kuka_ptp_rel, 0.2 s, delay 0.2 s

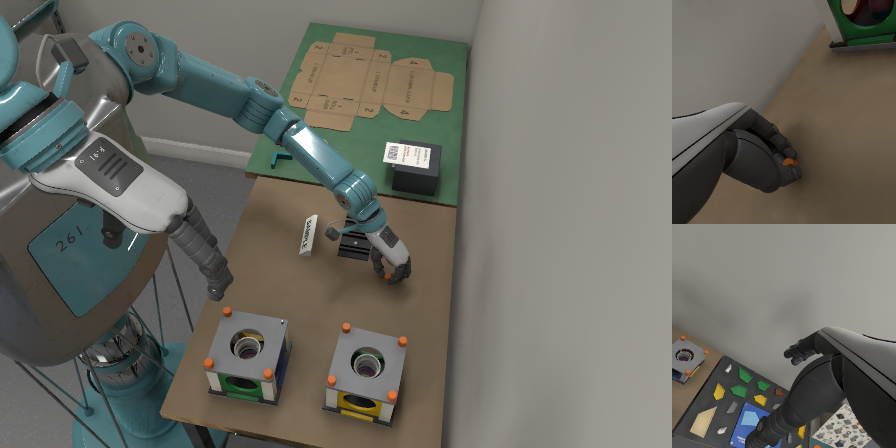R joints 120 31 -61 103 86 -115 68, 413 -138 592, 0 0 -100, 100 0 0, 96, tips 15 -12 123, 21 106 124, 4 106 125. L joints 32 44 -45 77 42 -40 16, 531 330 17, 0 0 -100, -99 17 0, 8, tips 16 -35 124, 21 -57 125, 4 -58 126. Torso joints 389. Base. Camera 663 -356 997, -23 61 -76, 92 39 3

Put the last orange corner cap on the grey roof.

L: PTP_REL {A1 -0.63, A2 1.47, A3 0.97, A4 5.67, A5 -1.90, A6 -3.68, A7 3.47}
L: GRIP(0.0)
L: SET_thumb({thumb_x -0.7, thumb_y 3.0, thumb_z 0.7})
L: SET_middle({middle_x -0.1, middle_y -1.0, middle_z 0.0})
